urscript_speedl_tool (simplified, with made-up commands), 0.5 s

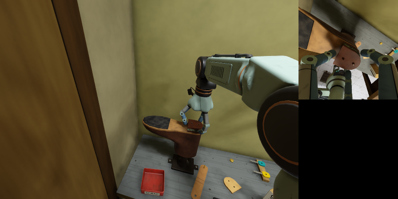R 203 379 459, -1 100 1, 96 1 -29, 71, tips 0 -43 146, 38 21 146, -38 22 147. Base. Head -9 29. Camera 668, 0 49 87, 100 0 0

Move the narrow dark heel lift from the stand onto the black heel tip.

speedl(in_tool([0.000, 0.000, 0.000, 0.00, 0.00, 0.00]), a=5)
rq_move(149)
set_thumb([0.000, 0.014, 0.001])
set_index([-0.013, -0.006, 0.001])
set_middle([0.013, -0.008, 0.000])
set_base([0.000, 0.000, 0.000])
set_head([0.00, 0.00])
